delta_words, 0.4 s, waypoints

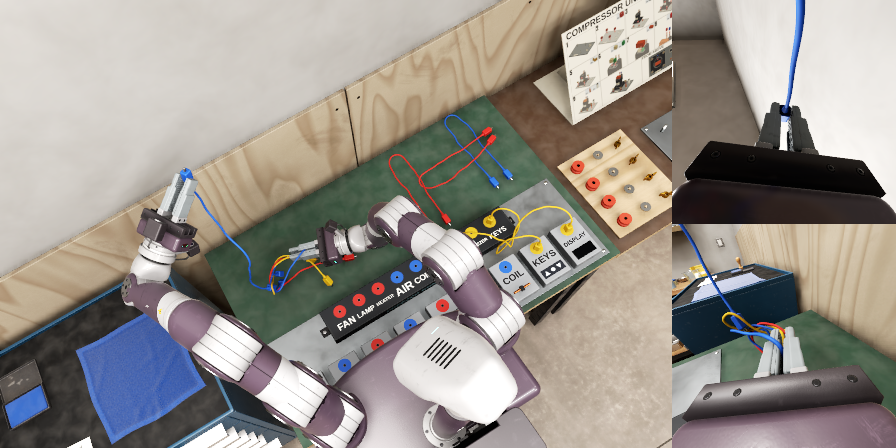R -278 1441 535, -98 18 -13, -14 -1 99, 7. L -391 928 496, 44 -43 79, -87 1 50, 15. Base. Camera 1554, -11 91 39, 99 12 0

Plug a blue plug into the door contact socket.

R right 0 close 2 L right 2 up 23 near 51 tipaway 0 close 14 B500500500
